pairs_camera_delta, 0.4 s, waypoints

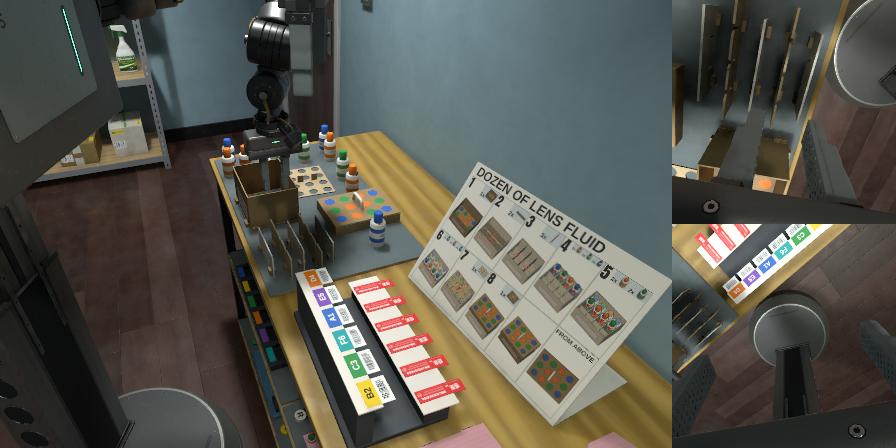R -29 -182 549, -1 82 57, -9 57 -82, 110. L -129 -88 1015, -1 82 57, -93 21 -31, 30. Base. Camera 730, 1 -82 -58

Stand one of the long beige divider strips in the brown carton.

R: position x=+0 y=+0 z=+0 | L: position x=-1 y=+83 z=+59 rotation rx=+0.0 ry=+0.1 rz=-0.1 | base forward=+0 left=+0 turn_left=+0.0
